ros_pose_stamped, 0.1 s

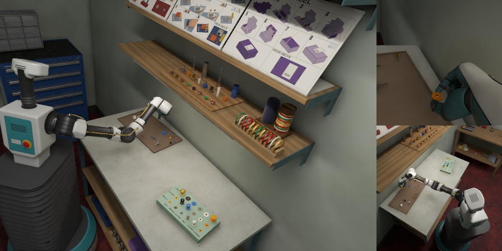R 604 -552 98, 15 26 -95, 99 -3 15, 5, tips 15 34 124, 15 63 125, 7 45 65, -10 42 58, -22 41 53. Base. Camera -1016 -887 1189, 82 6 -57, 16 -98 13
pose: {position: {x: 0.6042, y: -0.5522, z: 0.0985}, orientation: {x: -0.702, y: -0.696, z: -0.145, w: 0.040}}
gripper: {position: 0.0050}
thumb: {thumb_x: 0.0153, thumb_y: 0.0338, thumb_z: 0.1238}
index: {index_x: 0.0154, index_y: 0.0628, index_z: 0.1248}
middle: {middle_x: 0.0067, middle_y: 0.0447, middle_z: 0.0647}
ring: {ring_x: -0.0096, ring_y: 0.0415, ring_z: 0.0581}
little: {little_x: -0.0217, little_y: 0.0410, little_z: 0.0526}
base: {forward: 0.0000, left: 0.0000, turn_left: 0.000}

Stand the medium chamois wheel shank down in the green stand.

pose: {position: {x: 0.6028, y: -0.5544, z: 0.0981}, orientation: {x: -0.702, y: -0.696, z: -0.146, w: 0.040}}
gripper: {position: 0.0000}
thumb: {thumb_x: 0.0153, thumb_y: 0.0398, thumb_z: 0.1227}
index: {index_x: 0.0162, index_y: 0.0569, index_z: 0.1233}
middle: {middle_x: 0.0067, middle_y: 0.0447, middle_z: 0.0646}
ring: {ring_x: -0.0097, ring_y: 0.0409, ring_z: 0.0586}
little: {little_x: -0.0212, little_y: 0.0402, little_z: 0.0532}
base: {forward: -0.0111, left: -0.0121, turn_left: -0.099}
